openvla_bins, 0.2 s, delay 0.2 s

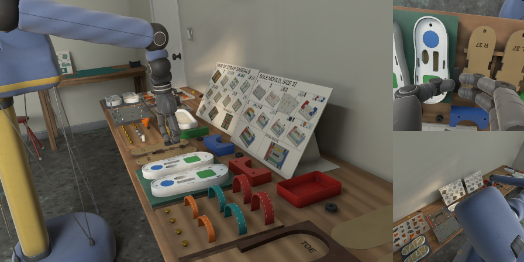R -83 35 1194, 15 93 33, -37 -26 89, 6, tips 0 -18 160, 15 10 160, -15 10 161. Base. Camera 474, -9 -94 -32

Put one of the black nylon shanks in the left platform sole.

129 143 118 127 130 129 0 128 128 128 128 128 128 128 128 128 128 128 128
